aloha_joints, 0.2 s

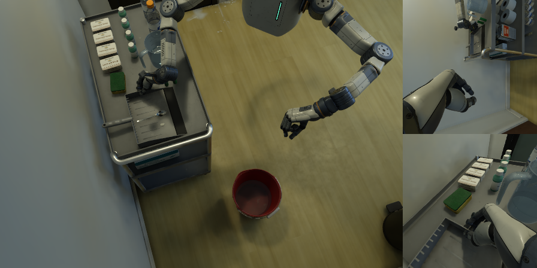R joints 55 42 -73 71 -150 91 -6, 528 -380 884, 56 -20 -80, -57 -80 -20, 0, tips 16 39 124, 23 51 124, 5 52 125, -13 50 121, -28 51 109. L joints 69 71 -55 92 -72 59 96, 524 279 1119, 62 5 -78, -9 100 -1, 0, tips 15 -37 124, 16 -56 125, 6 -44 74, -10 -40 66, -21 -39 60. Torso joints 642. Camera 1049 234 2300, -31 -18 -93, -46 89 -2
[1.198, 1.242, -0.961, 1.612, -1.249, 1.026, 1.680, 0.00, 0.015, -0.037, 0.124, 0.016, -0.056, 0.125, 0.006, -0.044, 0.074, -0.010, -0.040, 0.066, -0.021, -0.039, 0.060, 0.966, 0.729, -1.273, 1.240, -2.619, 1.581, -0.111, 0.00, 0.016, 0.039, 0.124, 0.023, 0.051, 0.124, 0.005, 0.052, 0.125, -0.013, 0.050, 0.121, -0.028, 0.051, 0.109, 0.642]

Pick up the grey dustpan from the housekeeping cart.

[1.198, 1.243, -0.960, 1.613, -1.248, 1.026, 1.680, 0.00, 0.015, -0.037, 0.124, 0.016, -0.056, 0.125, 0.007, -0.044, 0.075, -0.010, -0.040, 0.066, -0.021, -0.039, 0.060, 0.966, 0.760, -1.255, 1.285, -2.601, 1.579, -0.106, 0.00, 0.019, 0.070, 0.107, 0.020, 0.037, 0.117, 0.005, 0.043, 0.120, -0.012, 0.045, 0.119, -0.028, 0.051, 0.109, 0.642]
